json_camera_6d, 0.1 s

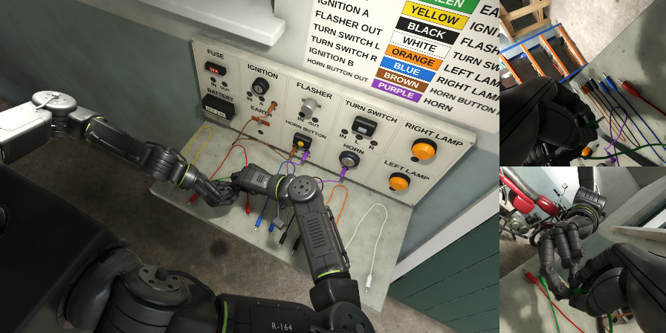R -30 52 848, -41 19 89, -79 -56 -25, 4, tips 12 28 105, 20 45 105, 5 45 105, -8 34 48, -18 34 44. L -43 62 860, 82 -15 56, -33 -91 24, 7, tips 12 -28 105, 20 -46 106, 5 -47 105, -8 -36 47, -18 -35 43. Base. Camera 868, -1 -54 -84
{"right": {"position": [-0.030, 0.052, 0.848], "rotation": [-0.451, 0.809, -0.377, -0.793, -0.557, -0.248], "gripper": 0.004, "thumb": [0.012, 0.028, 0.105], "index": [0.020, 0.045, 0.105], "middle": [0.005, 0.045, 0.105], "ring": [-0.008, 0.034, 0.048], "little": [-0.018, 0.034, 0.044]}, "left": {"position": [-0.043, 0.062, 0.860], "rotation": [-0.474, 0.378, 0.796, -0.326, -0.914, 0.240], "gripper": 0.007, "thumb": [0.012, -0.028, 0.105], "index": [0.020, -0.046, 0.106], "middle": [0.005, -0.047, 0.105], "ring": [-0.008, -0.036, 0.047], "little": [-0.018, -0.035, 0.043]}, "base": [0.000, 0.000, 0.000]}

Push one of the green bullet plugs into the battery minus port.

{"right": {"position": [-0.030, 0.052, 0.848], "rotation": [-0.451, 0.809, -0.377, -0.792, -0.558, -0.248], "gripper": 0.000, "thumb": [0.014, 0.038, 0.102], "index": [0.019, 0.041, 0.104], "middle": [0.005, 0.040, 0.103], "ring": [-0.008, 0.034, 0.048], "little": [-0.018, 0.035, 0.043]}, "left": {"position": [-0.043, 0.062, 0.860], "rotation": [-0.473, 0.378, 0.796, -0.326, -0.914, 0.240], "gripper": 0.000, "thumb": [0.012, -0.027, 0.105], "index": [0.020, -0.046, 0.106], "middle": [0.005, -0.047, 0.105], "ring": [-0.008, -0.035, 0.047], "little": [-0.018, -0.034, 0.044]}, "base": [0.000, 0.000, 0.000]}
